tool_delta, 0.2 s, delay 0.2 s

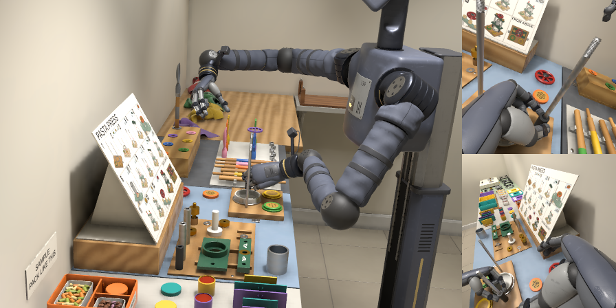R -23 463 1852, 49 73 -47, -70 0 -72, 89, tips 15 -5 124, 24 99 125, 6 99 125, -9 40 66, -21 39 59. L 96 648 1752, -37 57 74, 89 -1 45, 7, tips 15 -31 125, 16 -61 126, 6 -45 63, -10 -43 55, -22 -42 51. Base. Camera 1521, 2 31 95, 100 -6 0

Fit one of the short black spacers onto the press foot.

R500500500500500500499t500501500i500500500m500501500r500500500l500500500 L495503460504500497508t500505500i499494500m500502503r500502504l500502504 B500500500
